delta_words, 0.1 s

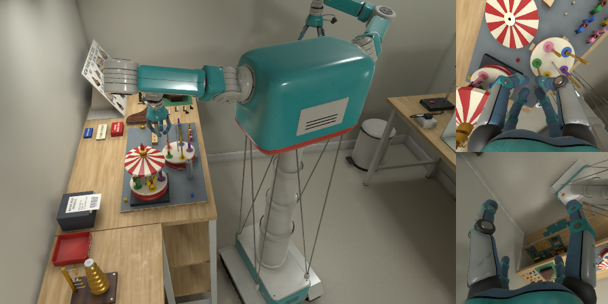R 416 630 1581, 0 100 0, -91 0 -42, 126, tips 0 -73 123, 72 0 123, 0 72 123, -72 0 123. L -260 814 1072, 2 100 2, 4 -2 100, 17, tips 0 16 123, 15 0 123, 0 -15 123, -16 0 123. Base. Camera 1010, 1 65 76, 100 -2 0

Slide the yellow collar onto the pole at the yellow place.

R right 0t500500500m500500500r500500500 L left 44 up 9 near 20 tipaway 2 cw 5 tipright 2 open 1t500500500i500500500m500500500r501500500 B500500500
